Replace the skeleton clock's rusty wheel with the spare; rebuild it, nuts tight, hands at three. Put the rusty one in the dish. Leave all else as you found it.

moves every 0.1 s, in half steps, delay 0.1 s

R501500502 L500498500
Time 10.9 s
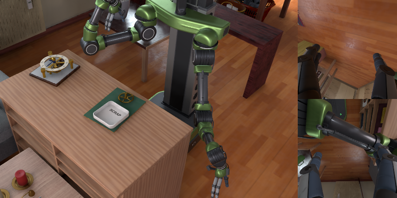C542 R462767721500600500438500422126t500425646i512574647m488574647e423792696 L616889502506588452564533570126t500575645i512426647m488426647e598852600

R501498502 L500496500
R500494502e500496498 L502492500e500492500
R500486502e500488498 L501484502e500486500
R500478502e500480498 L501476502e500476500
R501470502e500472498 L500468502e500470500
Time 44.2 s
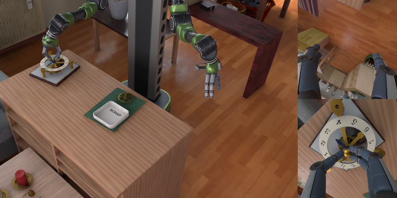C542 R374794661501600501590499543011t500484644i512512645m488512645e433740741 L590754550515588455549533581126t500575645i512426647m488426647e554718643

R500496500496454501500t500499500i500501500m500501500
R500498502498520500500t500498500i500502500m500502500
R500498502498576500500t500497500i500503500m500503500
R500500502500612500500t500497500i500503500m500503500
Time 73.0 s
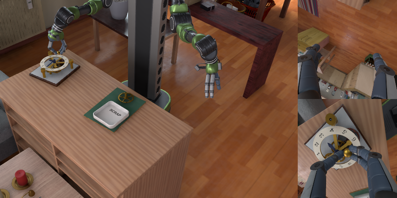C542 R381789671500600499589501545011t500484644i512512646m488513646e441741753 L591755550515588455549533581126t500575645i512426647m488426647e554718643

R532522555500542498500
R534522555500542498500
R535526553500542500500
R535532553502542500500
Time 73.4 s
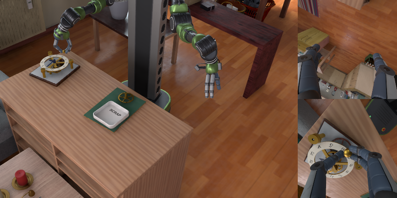C542 R387793680500600499598500520011t500484644i512512646m488513646e445741761 L591755550515588455549533581126t500575645i512426647m488426647e554718643

R532548548502538500500
R527564543500534500500
R519576531500524500500
R510578519500514498500
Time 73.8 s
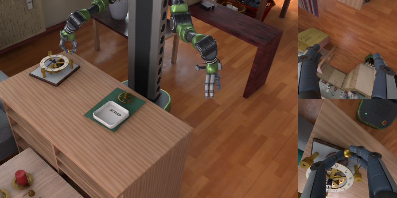C542 R392799688500600500600500498011t500484644i512512646m488513646e447740767 L591755550515588455549533581126t500575645i512426647m488426647e554718643

R502564509
R499546504i500496499m500496499
R500526502t500502499i500498499m500498499
Rt500499500i500501500m500501500
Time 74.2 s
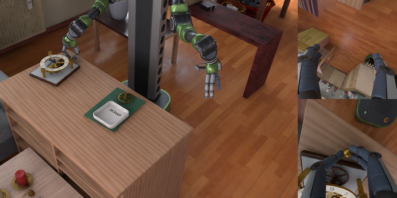C542 R394813691500600500599500489011t500484644i512512646m488513646e447740766 L591755550515588455549533581126t500575645i512426647m488426647e554718643

Rt500498500i500501500m500502500
Rt500497500i500503500m500503500
Rt500496500i500504500m500504500
Rt500497500m500503500
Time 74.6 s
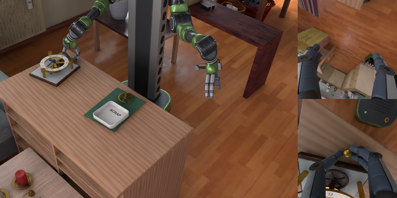C542 R394815691500600500599500490015t500482644i512513646m488514646e446740766 L591755550515588455549533581126t500575645i512426647m488426647e554718643

Rt500499500i500503500m500503500
Rt500501500i500504500m500502500
Rt500500501m500502500
Rt500499501i500503500m500502500
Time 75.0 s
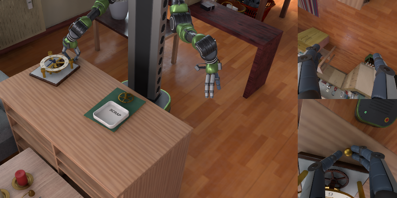C542 R394815691500600500599500490022t500479644i512518646m488518646e446740766 L591755550515588455549533581126t500575645i512426647m488426647e554718643

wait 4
R498502501
hold
Rt500499500
hold
hold
R500480502m500501501
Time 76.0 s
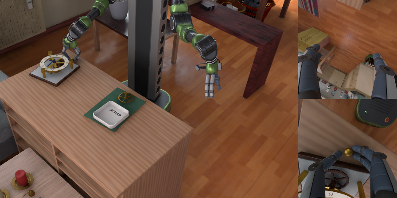C542 R394815691500600500599500490024t500479645i512521646m488520646e446740766 L591755550515588455549533581126t500575645i512426647m488426647e554718643

R498456500t500498501
R492422492
R482404479t500504500i500497500m500496500
R464406453498498500500t500506500i500496501m500495500
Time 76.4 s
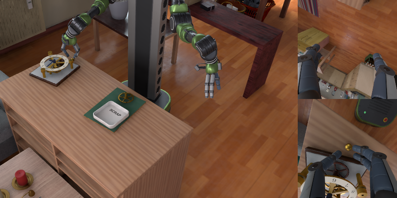C542 R393806690500600500599500490027t500477646i512521646m488521647e447740766 L591755550515588455549533581126t500575645i512426647m488426647e554718643

R449422429499496498500
R437438409t500503499i500498499m500497499
R430450404501496496500t500501500i500498500m500499500
R431460406i500499500m500499500
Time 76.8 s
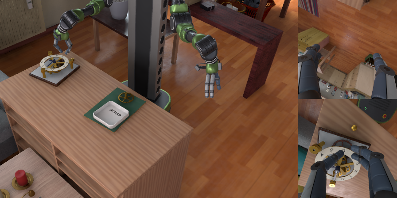C542 R384792676501600499600499492016t500483645i512517646m488516647e441741755 L591755550515588455549533581126t500575645i512426647m488426647e554718643

R439470418500496498500
R456486441
R473502465498498500500
R489506487
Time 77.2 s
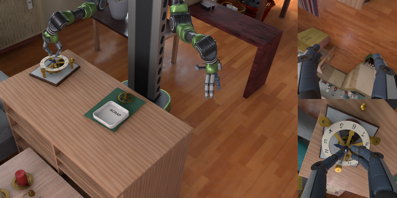C542 R375788662503600500600497494016t500483646i512516647m488516647e432739738 L590755550515588455549533581126t500575645i512426647m488426647e554718643

R495504497
hold
R500500502
hold
R500502502
R499514504
